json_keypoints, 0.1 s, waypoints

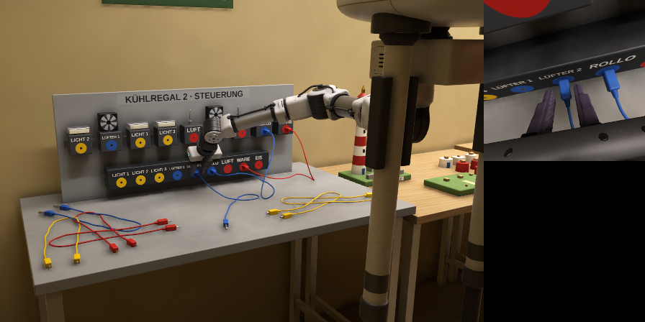R 975 196 78, 66 -1 -75, -1 -100 0, 28. Base. Camera -535 809 508, 86 -45 -24, -46 -89 0
{"arm": {"points": [896.3, 196.4, 167.8, 975.6, 219.4, 77.5, 975.0, 171.6, 77.5]}, "base": [0.0, 0.0, 0.000]}

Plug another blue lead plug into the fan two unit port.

{"arm": {"points": [856.6, 196.7, 193.1, 935.8, 220.0, 102.8, 935.3, 172.1, 102.7]}, "base": [0.1, -0.1, 0.000]}
